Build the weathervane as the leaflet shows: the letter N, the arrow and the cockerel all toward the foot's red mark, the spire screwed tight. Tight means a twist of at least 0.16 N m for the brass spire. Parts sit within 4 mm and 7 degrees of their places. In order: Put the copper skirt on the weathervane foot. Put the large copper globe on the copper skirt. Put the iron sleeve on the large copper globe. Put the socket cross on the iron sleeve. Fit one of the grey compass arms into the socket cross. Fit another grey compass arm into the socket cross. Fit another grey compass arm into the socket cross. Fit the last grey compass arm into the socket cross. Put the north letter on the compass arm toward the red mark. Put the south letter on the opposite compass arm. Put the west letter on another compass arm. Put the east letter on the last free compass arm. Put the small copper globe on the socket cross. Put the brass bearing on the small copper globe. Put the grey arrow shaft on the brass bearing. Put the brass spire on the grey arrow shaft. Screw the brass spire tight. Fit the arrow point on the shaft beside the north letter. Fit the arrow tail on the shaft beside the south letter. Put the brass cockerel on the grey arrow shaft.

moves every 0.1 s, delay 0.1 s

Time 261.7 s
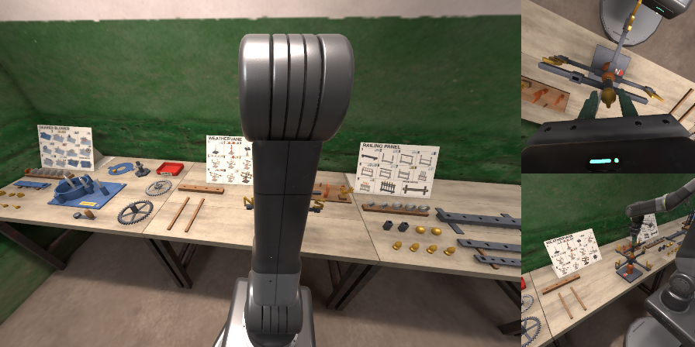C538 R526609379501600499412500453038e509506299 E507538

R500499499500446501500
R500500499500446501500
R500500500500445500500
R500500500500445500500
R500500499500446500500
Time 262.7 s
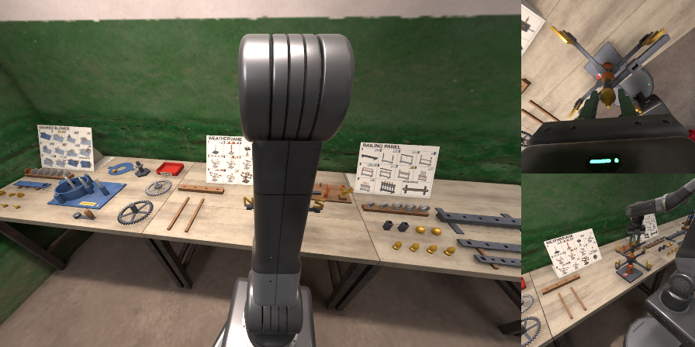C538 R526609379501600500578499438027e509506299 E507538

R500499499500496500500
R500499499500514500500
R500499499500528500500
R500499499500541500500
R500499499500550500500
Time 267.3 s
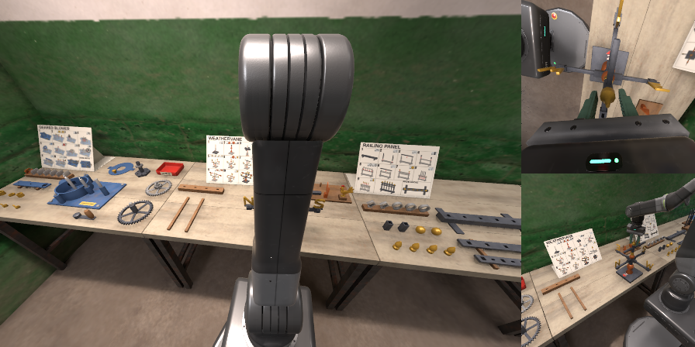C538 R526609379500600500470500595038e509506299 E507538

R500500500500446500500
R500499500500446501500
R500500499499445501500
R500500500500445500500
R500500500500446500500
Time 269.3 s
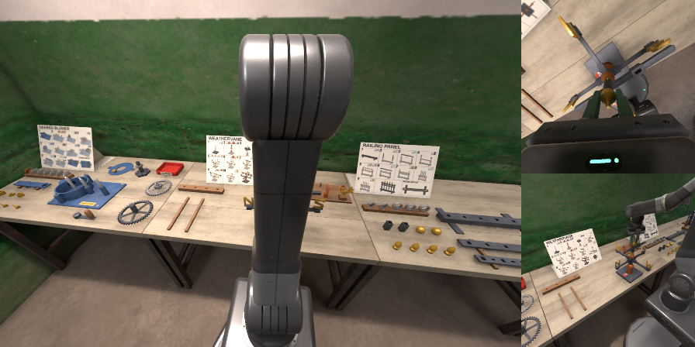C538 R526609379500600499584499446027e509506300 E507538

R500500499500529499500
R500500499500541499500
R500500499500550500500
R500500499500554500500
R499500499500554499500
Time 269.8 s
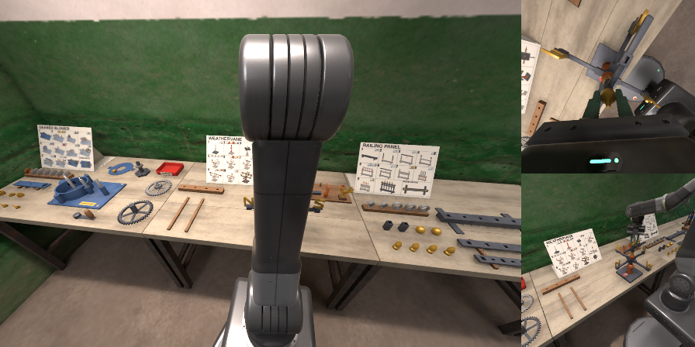C538 R526609379500600499540499408027e509506300 E507538

R499500500500554499500
R499500500500555500500
R499500500500555500500
R499500500500554499500
R500500501501554499500
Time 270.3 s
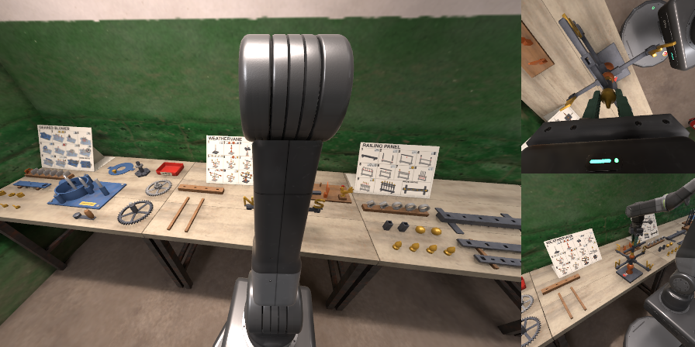C538 R526609379500600499441499419027e509506300 E507538

R500500501501555499500
R500500501501555499500
R500500501501554499500
R500500501501554499500
R501500501501555499500
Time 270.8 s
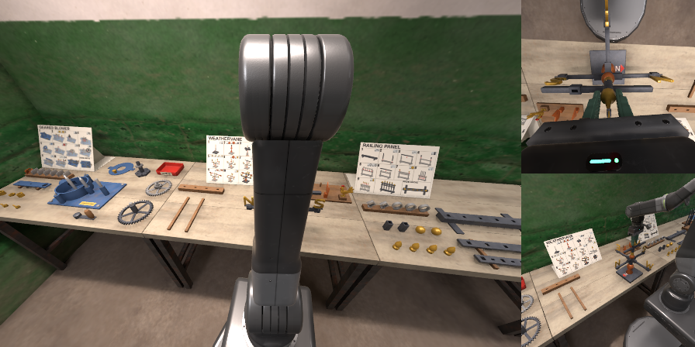C538 R526609378500600499400500509027e509506300 E507538

R501500501500555499500
R501500501500554499500
R501500501500554499500
R502500501500555499500
R502500500500555498500
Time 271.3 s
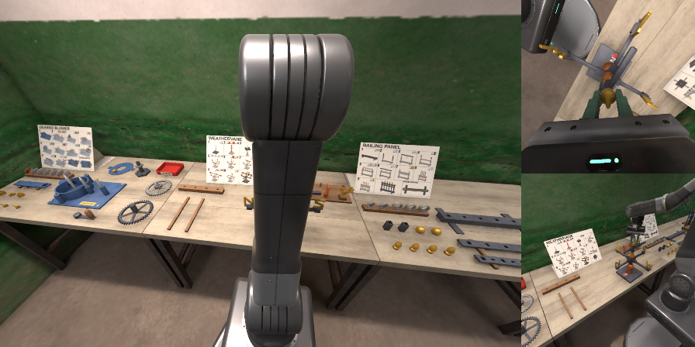C538 R526609379499600499457500590027e509506300 E507538

R502500500500554498500
R502500500500554499500
R502500500500555499500
R502500499500555499500
R502500499500553499514
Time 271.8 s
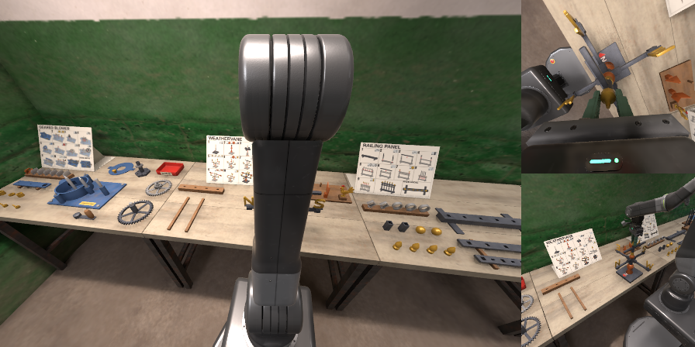C538 R526609379500600500556500583027e509506300 E507538

R501500499500545499511
R501500499500535499500
R501500499500520499500
hold
hold
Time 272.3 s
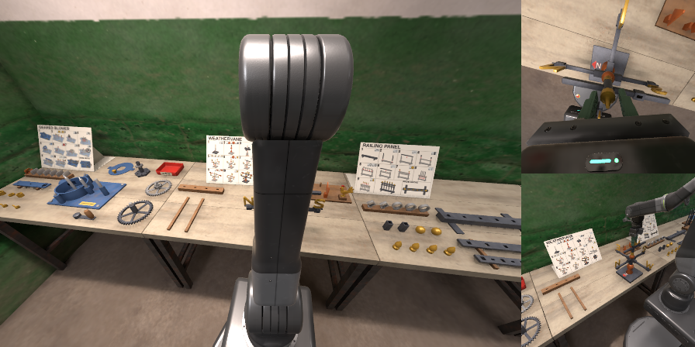C538 R526610379500600499597500524038e509506300 E507538

hold
hold
R500500499500486500500
R500500499500471500500
R500499500500459501500
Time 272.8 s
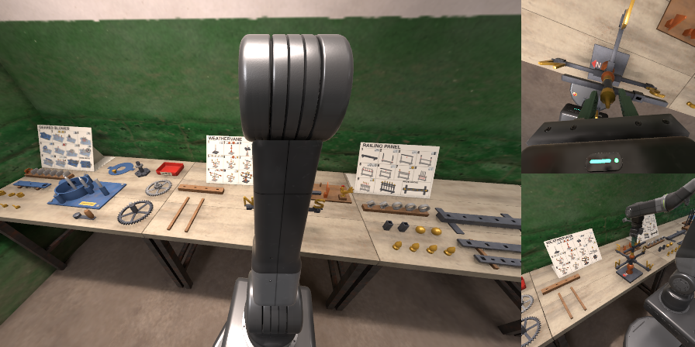C538 R526610379501600499593499537038e509506300 E507538

R500499500500450501500
R500500499500447500500
R500500499500447500500
R500500500499447500500
R500500500499446500500
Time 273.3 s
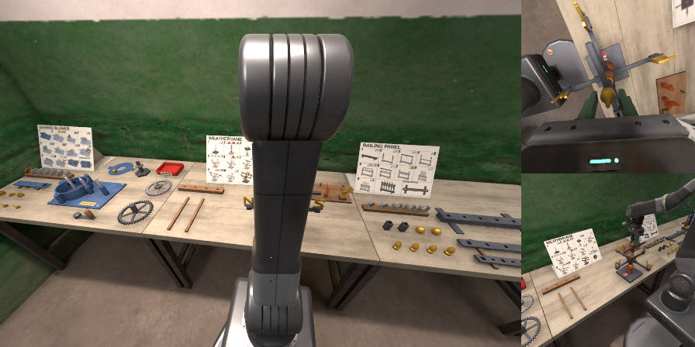C538 R526610379501600500524500597038e509506300 E507538

R500499499500446501500
R500499499500447501500
R500500499500447500500
R500500500500446500500
R500499500499446500500
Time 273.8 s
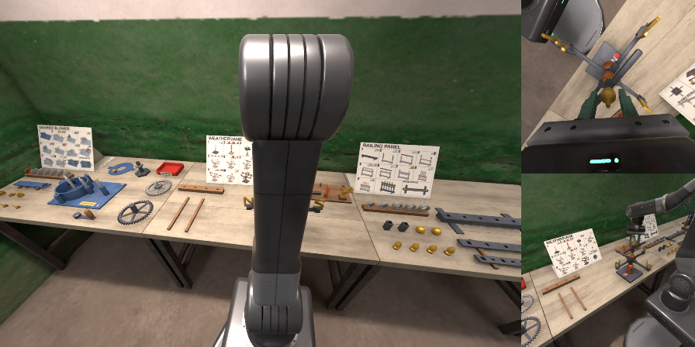C538 R526610379500600500430501571038e509506300 E507538

R500500500499447500500
R500500499500447500500
R500500499500447501500
R500499499500446501500
R500500500500446500500
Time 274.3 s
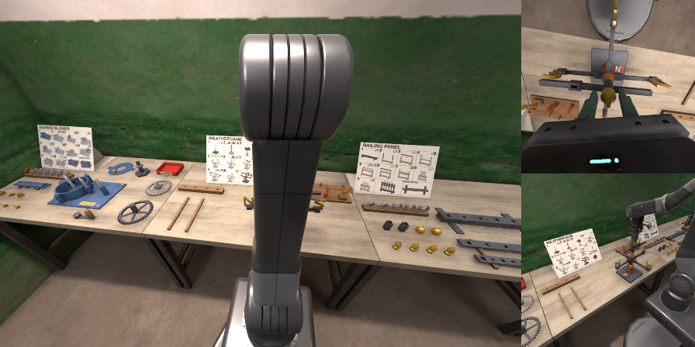C538 R526610379500600499403500477038e509506300 E507538

R500500500500447500500
R500500500500447500500
R500499499500446500500
R500499499500446500500
R500500499499447500500
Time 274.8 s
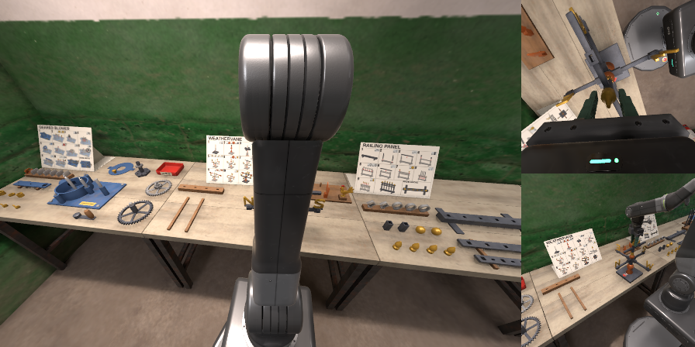C538 R526610379500600500459500409038e509506300 E507538

R500500500499447500500
R500500500500446501500
R500499499500446501500
R500499499500447500500
R500500500500448500476
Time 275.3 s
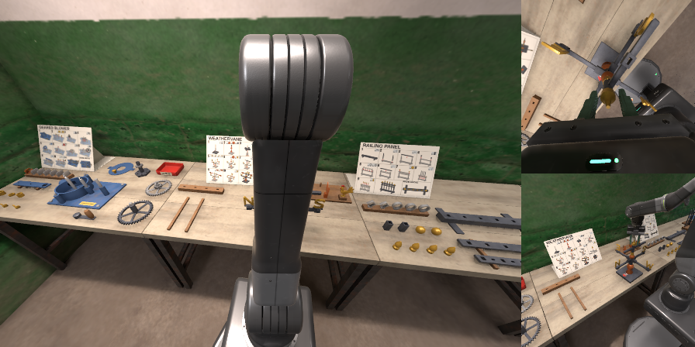C538 R526610379500600499557499418038e509506300 E507538

R500500500500455500500
R500500500500466501500
R500499499500481501500
R500499499500496500500
R500499499500513499500
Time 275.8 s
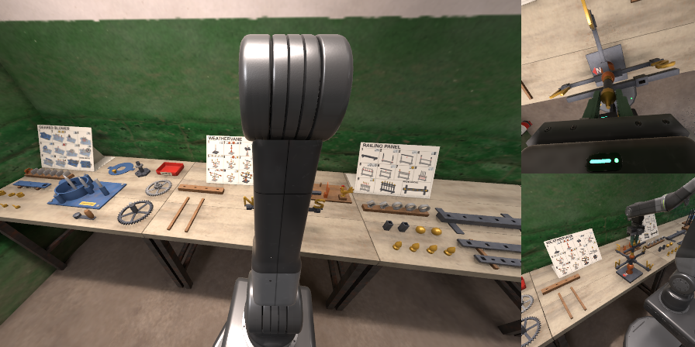C538 R526610379500600499597500475027e509506300 E507538

R500499499500528500500
R500499499500541500500
R500499499500550499500
R500499499500554499500
R500499499500555499500
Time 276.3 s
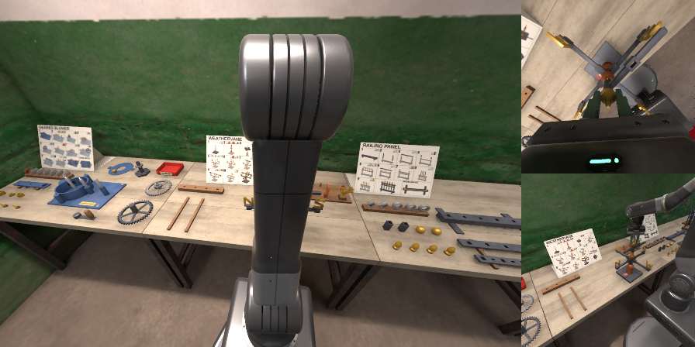C538 R526610379500600499559499420027e509506300 E507538

R500499499500555499500
R500499500500554499500
R500499500500554499500
R500499500500555499500
R500499500500555499500
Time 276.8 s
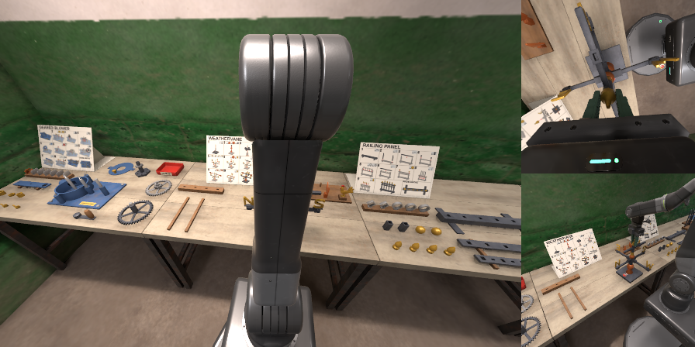C538 R526610379500600499461499408027e509506300 E507538

R500499500501554499500
R500499500501554499500
R500500501501555499500
R500500501501555499500
R500500501501554499500
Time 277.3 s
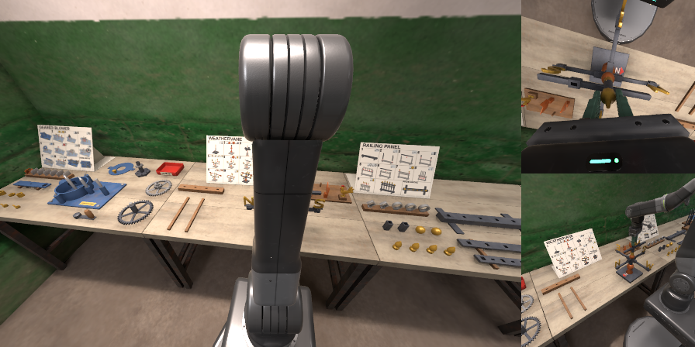C538 R526610379500600499401500488027e509506300 E507538

R501500501500554499500
R501500501500555499500
R501500501501555499500
R501500500501554499500
R501500500500554499500
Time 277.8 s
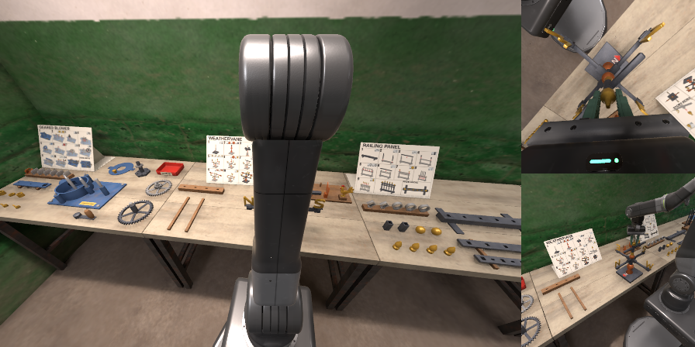C538 R526610379500600499439500579027e509506300 E507538

R501500500500555499500
R501500500500555499500
R501500500500554499500
R501500500500554499500
R501500500500554499500
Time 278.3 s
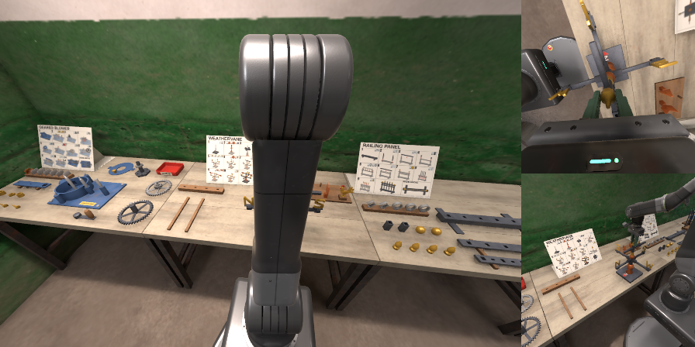C538 R526610379500600499536501593027e509506300 E507538

R501500500500546499500
R501500500500536499500
R501500500500521500500
hold
hold
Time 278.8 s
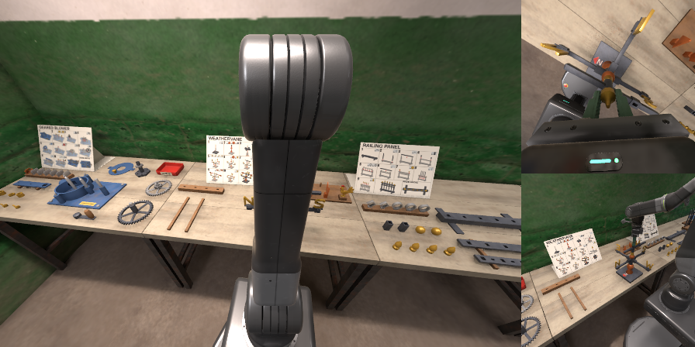C538 R526610379500600499584500554026e509506300 E507538

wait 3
R500500500500510500500
R500500500500519500500
R501500500500522500500
R501500500500521500500
R501500500501514499500
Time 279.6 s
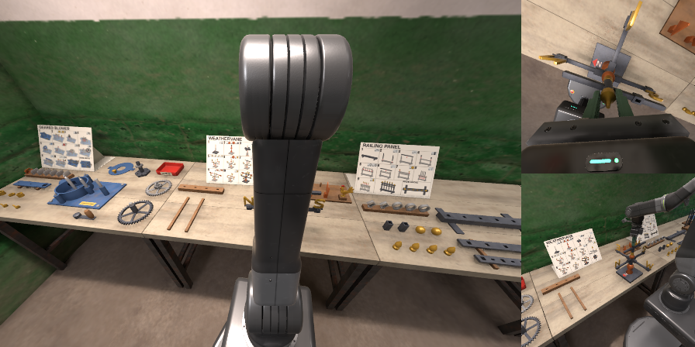C538 R526610379500600499594500535028e509506300 E507538

hold
R501499500500501500500
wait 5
R501500500500500500518
hold
hold
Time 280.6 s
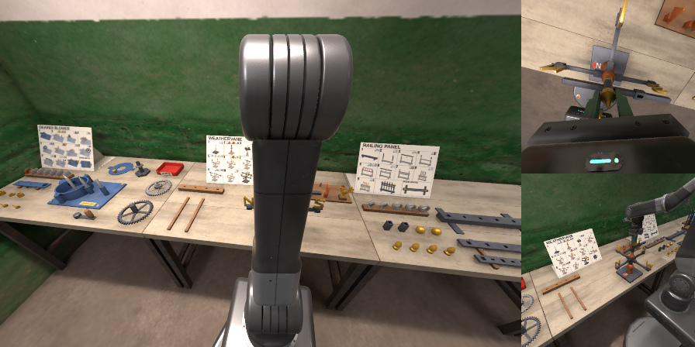C538 R526610379500600499597500524027e509506300 E507538

hold
R500499499
hold
hold
hold
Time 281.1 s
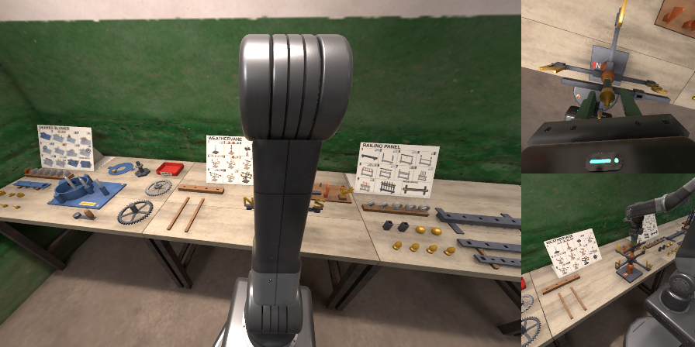C538 R526610379500600499597500524045e509506300 E507538

R500496500
R500492500
R500485501
R502480505501501500500
R507483519503503500500
R512490534504504501500
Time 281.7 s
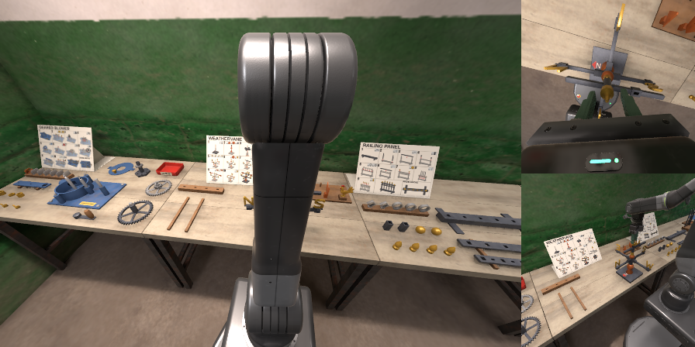C538 R526605379500600500597500524045e509506298 E507538

R517498544505505501500
R520505546507506501500
R524513542508506501500
R527521535508506501500
R529529528508506501500
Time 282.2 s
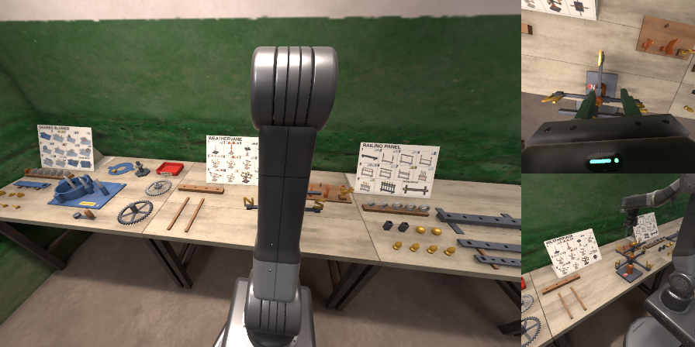C538 R536604402499599510599500513045e512509314 E507538

R530535523508506500500
R532539521508507500500
R532540520508507500500
R532539519508506500500
R532538518507506499500
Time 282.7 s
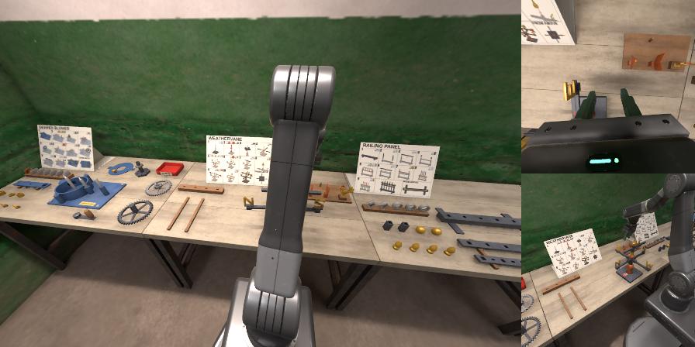C538 R552623416499597524600500501045e519516331 E507538

R530537518507506499500
R528535517507505499500
R524529513506505499500
R519523511505504499500
R514517508504503499500
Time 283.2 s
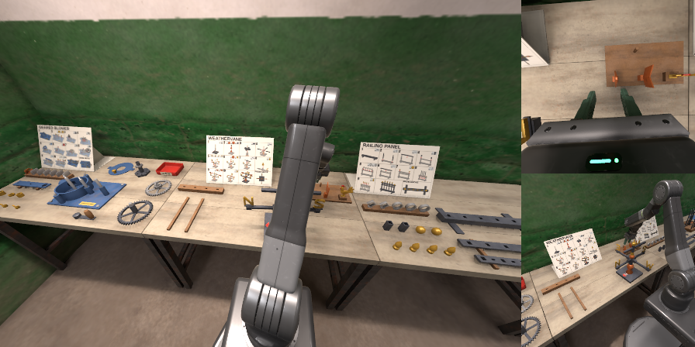C538 R568643426503594535600500491045e529527346 E507538

R510512505
R505506502502501500500
R502502501
R500500500
hold
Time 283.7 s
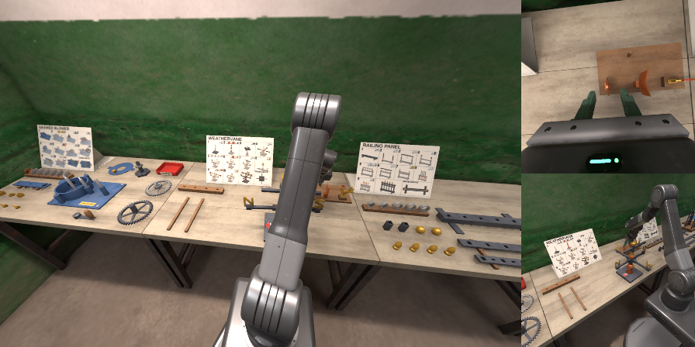C538 R573649429504592539599501488045e533531350 E507538

hold
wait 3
R499498499
hold
hold
hold
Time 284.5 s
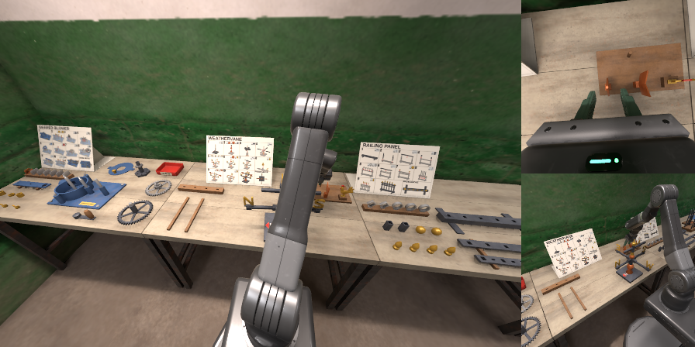C538 R573649429504592539599500488045e533531350 E507538

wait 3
R500502499
R500506500
R500512501
R499517503
R499522503
R500525504500500499500
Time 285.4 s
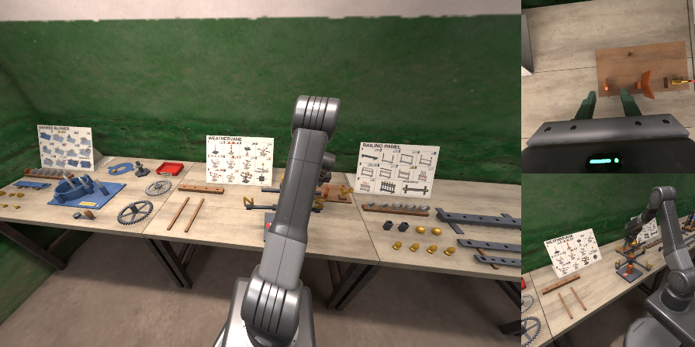C538 R573654430504592539599500488045e534533353 E507538

R500527504
R499526504
R499525504
R500522503
R500515502
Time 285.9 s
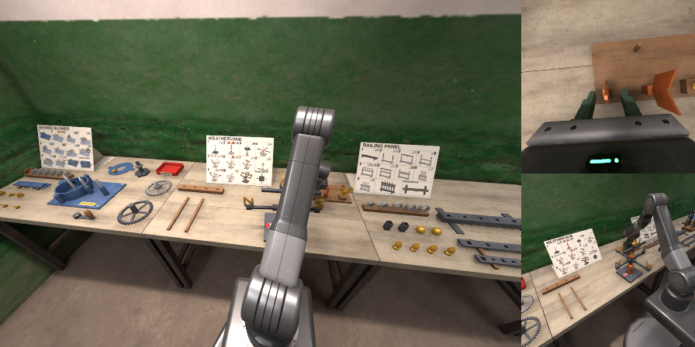C538 R573669432505592539599500488045e536542361 E507538

R499508501
R499503500500499500500
hold
hold
R499499499500500500460
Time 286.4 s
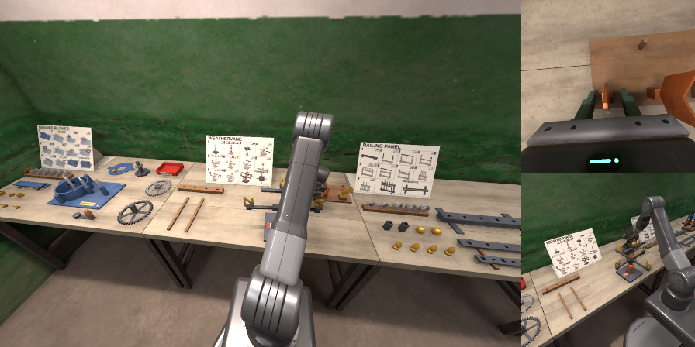C538 R573674433505592539599500489045e537546364 E507538

R499499499500500500460
R500499499500500500460
R500499499500500500463
hold
hold
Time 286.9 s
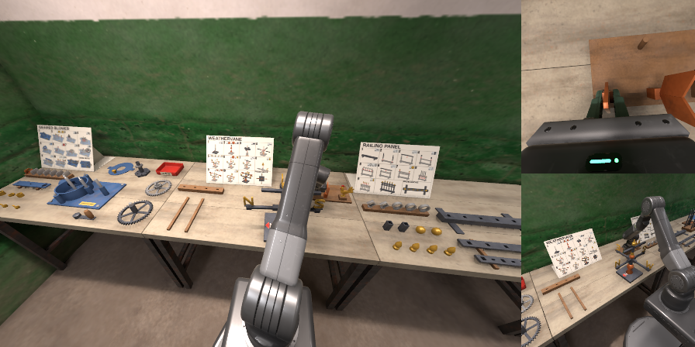C538 R573674433505592539599500489018e537546364 E507538

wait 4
R499496499
R499493499
R499487500
R500483500
R500478499
R499475498
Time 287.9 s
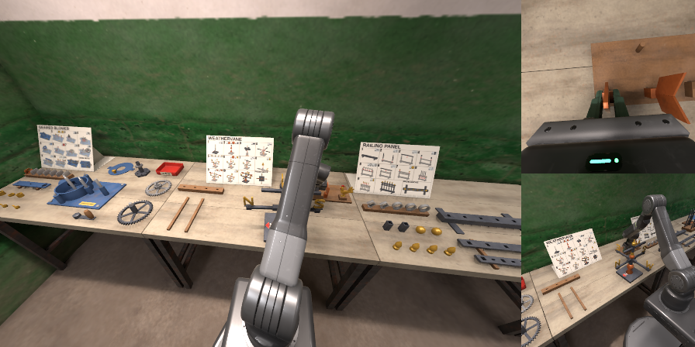C538 R573670433505592539599500489018e536543362 E507538

R495473496498498500500
R490472493496496500500
R480469486491491500500
R470466478486485500500
R464463474483482500500
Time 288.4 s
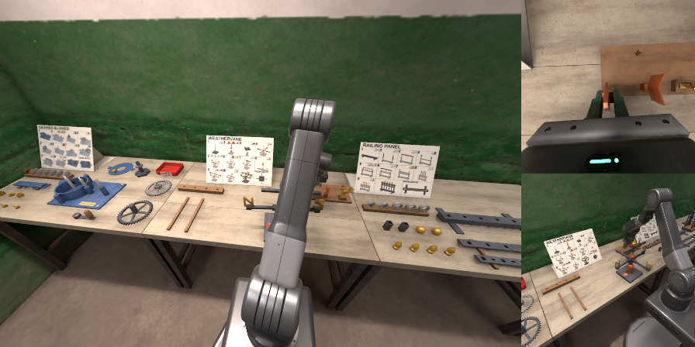C538 R569654429502595532600499496018e531534354 E507538

R461463471481481499500
R461462470480480497500
R462461470481480495500
R463461471481480494500
R463461471481481493500
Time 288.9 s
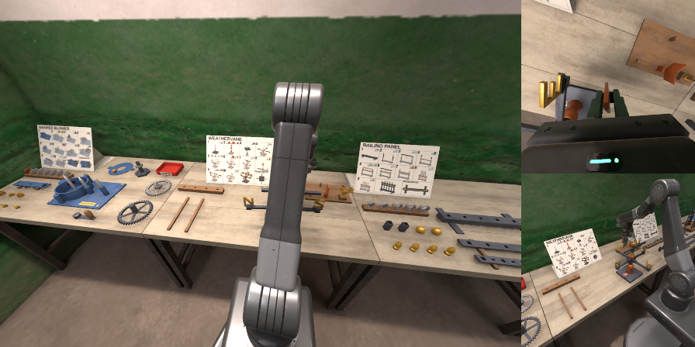C538 R551636416500600502596499528018e519523344 E507538

R464460471482481491500
R465460471483480490500
R465460472484480489500
R466460473485480488500
R466459473485481487500
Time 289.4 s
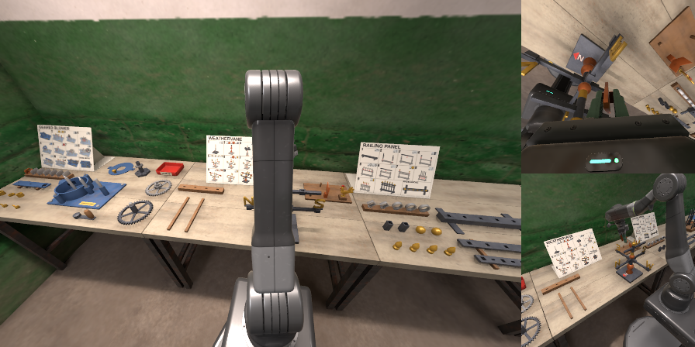C538 R530613399525593472576499564018e505517333 E507538

R466459474486481486500
R467464476488480485500
R469472477489480484500
R472487479491481483500
R475503482492481482500
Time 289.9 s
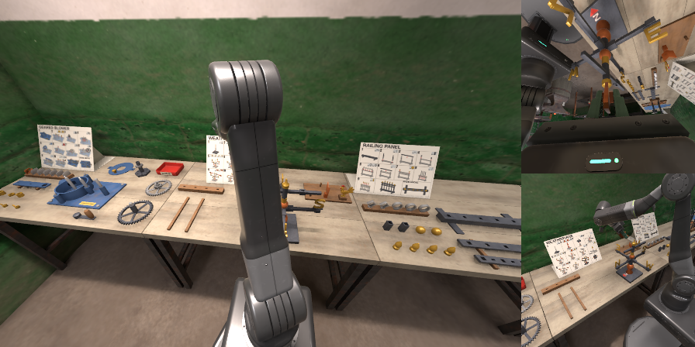C538 R512593386560573468547500588018e494513322 E507538

R478520485493482483500
R481530488495483485500
R485532490497486487500
R489528492498488489500
R492521494499491492500
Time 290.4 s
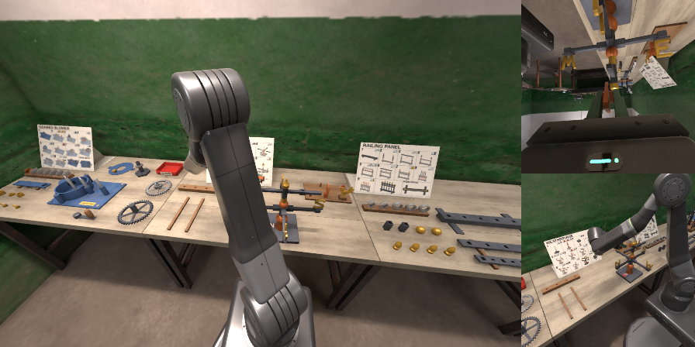C538 R501602379586549484518500598018e480517324 E507538

R495514496499494495500
R498507497500497498500
R499503498500499499500
hold
hold
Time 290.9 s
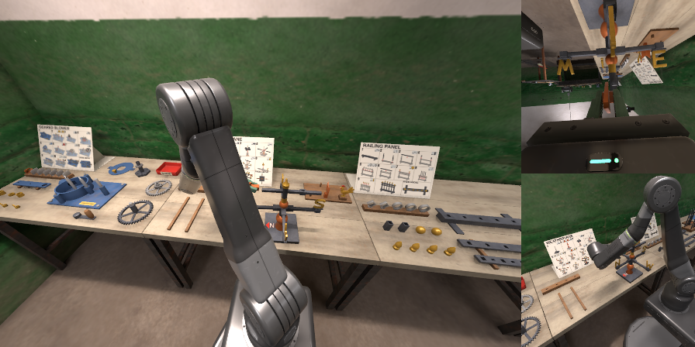C538 R497611377592539495505500600018e473520327 E507538

hold
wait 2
R502499499
R503500499
hold
hold
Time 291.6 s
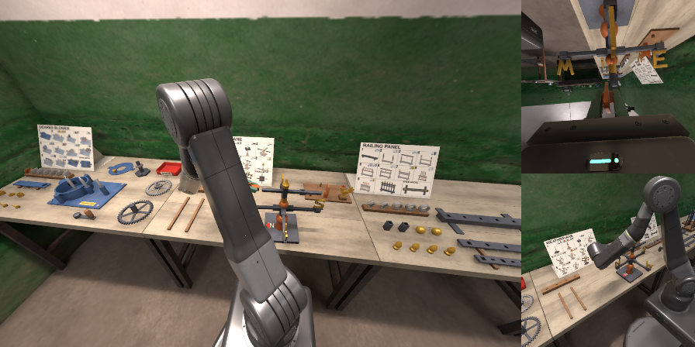C538 R498611377592538495506501600018e473520327 E507538

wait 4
R501502501
R501505503
R501510506501500501500
R502513508501500502500
R503510506
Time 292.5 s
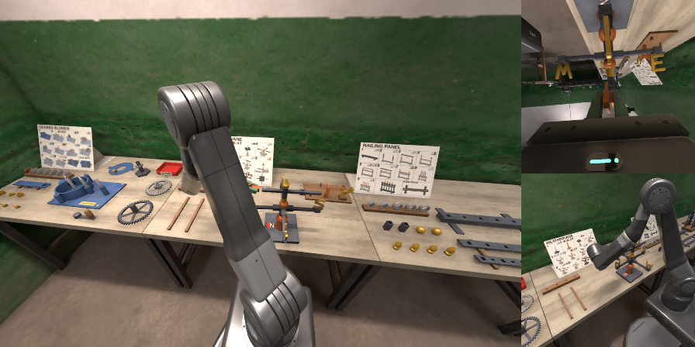C538 R498614379592539495506500600018e472522329 E507538

R503505503
hold
R502500499
hold
hold
hold
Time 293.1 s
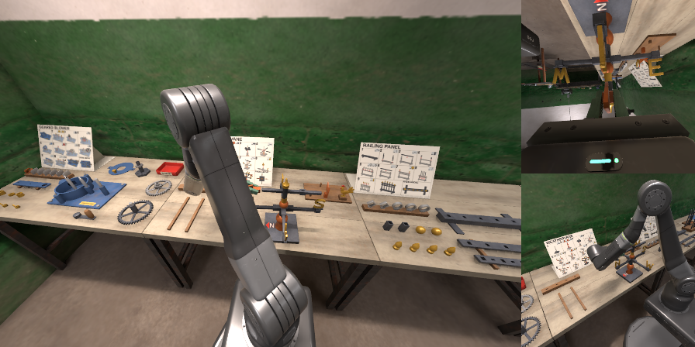C538 R499617380592540495506500600018e471523331 E507538

hold
R502499499
R504499499
R505499499
R505499499
R506499499
R506499499
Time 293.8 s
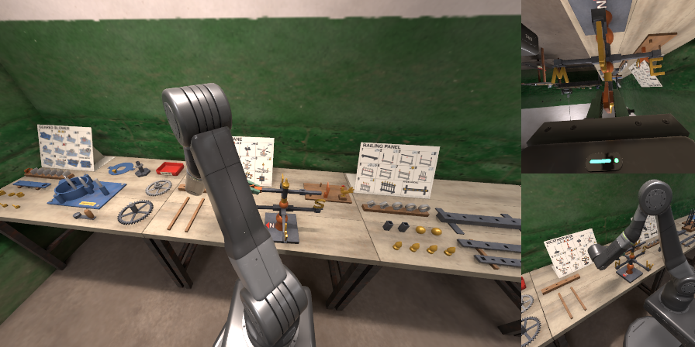C538 R500617380592540495506500600018e472523331 E507538

R506499499
R506500498
R506500498
R506499499
R506499499
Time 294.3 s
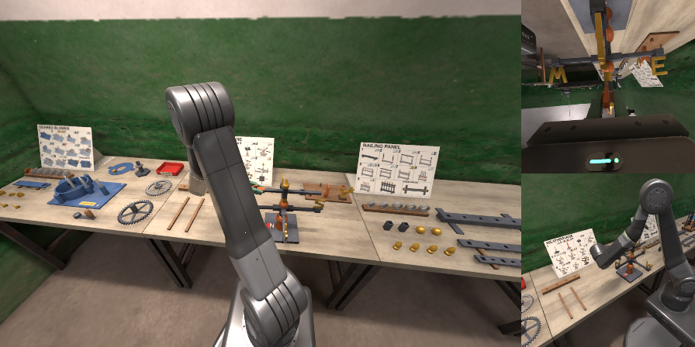C538 R503617380592540495506500600018e474522331 E507538

R506499499
R506499498
R506499498
R506499499
R505499499
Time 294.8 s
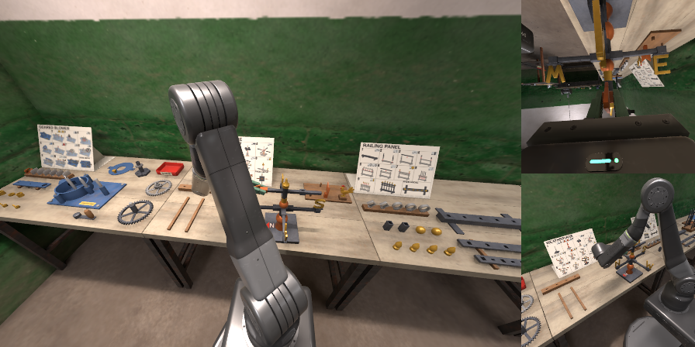C538 R506617380592540495506500600018e475522331 E507538

R504499499
R503499499
hold
hold
R501499499
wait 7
R501499499500500500518
hold
hold
hold
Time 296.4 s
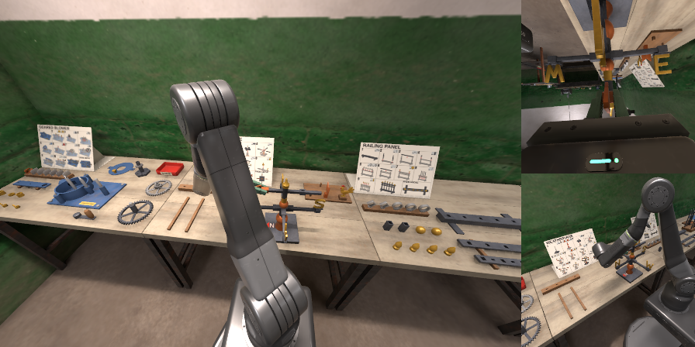C538 R507617380591540495506500600018e476521331 E507538

hold
R501500499
hold
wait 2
R498498500
R494496500
